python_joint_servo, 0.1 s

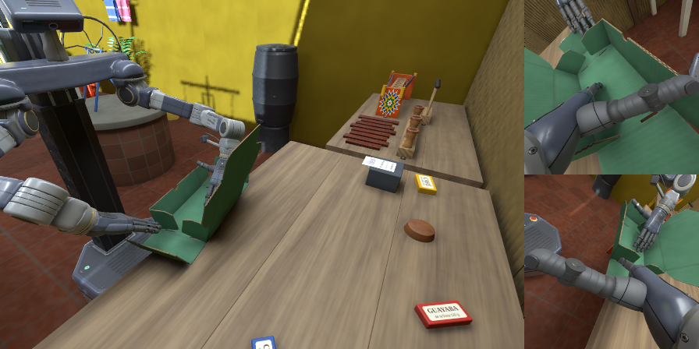R joints 44 84 -80 55 109 -88 -76, 560 -268 835, 0 -11 -99, 4 99 -11, 96, tips 122 1 31, 28 143 98, 4 153 103, -18 146 97, -39 123 85. L joints 19 74 -67 50 85 -80 -56, 605 100 786, -1 17 -98, -16 97 17, 96, tips 122 -1 31, 27 -144 97, 4 -156 99, -18 -145 97, -38 -123 85. Torso joints 436. Base. Camera 1078 -469 1334, -41 74 -53, 87 49 1
right.servo_j([0.766, 1.470, -1.392, 0.966, 1.902, -1.534, -1.331])
right.gripper.move(0.096)
right.move_thumb(0.122, 0.001, 0.031)
right.move_index(0.028, 0.143, 0.098)
right.move_middle(0.004, 0.153, 0.103)
right.move_ring(-0.018, 0.146, 0.097)
right.move_little(-0.039, 0.123, 0.085)
left.servo_j([0.337, 1.297, -1.173, 0.866, 1.484, -1.397, -0.977])
left.gripper.move(0.096)
left.move_thumb(0.122, -0.001, 0.031)
left.move_index(0.027, -0.144, 0.097)
left.move_middle(0.004, -0.156, 0.099)
left.move_ring(-0.018, -0.145, 0.097)
left.move_little(-0.038, -0.123, 0.085)
torso.move(0.436)
base.move(0.000, 0.000, 0.000)

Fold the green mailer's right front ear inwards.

right.servo_j([0.762, 1.477, -1.382, 0.942, 1.909, -1.554, -1.344])
right.move_index(0.028, 0.145, 0.094)
right.move_middle(0.005, 0.156, 0.098)
right.move_ring(-0.018, 0.147, 0.095)
right.move_little(-0.038, 0.123, 0.084)
left.servo_j([0.304, 1.309, -1.203, 0.829, 1.459, -1.418, -0.961])
left.move_thumb(0.122, 0.000, 0.031)
left.move_index(0.027, -0.144, 0.096)
left.move_middle(0.004, -0.141, 0.114)
